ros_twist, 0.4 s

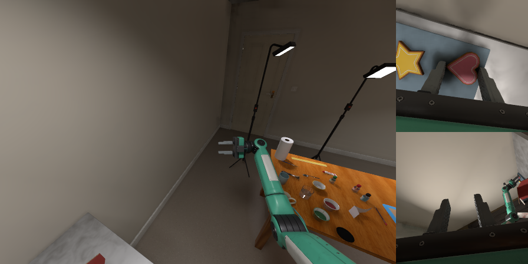R 694 -191 1303, 7 100 -1, -43 3 -90, 40. L 164 895 894, 11 23 -97, 90 -44 0, 54. Base. Camera 144 -8 1752, 85 -9 -52, -11 -99 0

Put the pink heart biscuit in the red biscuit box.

right_twist: {linear: {x: 0.001, y: 0.001, z: 0.000}, angular: {x: 0.00, y: 0.00, z: 0.00}}
right_gripper: {position: 0.040}
left_twist: {linear: {x: -0.011, y: -0.030, z: 0.044}, angular: {x: 0.00, y: -0.02, z: 0.00}}
left_gripper: {position: 0.049}
cmd_vel: {linear: {x: 0.000, y: 0.000}, angular: {z: 0.000}}
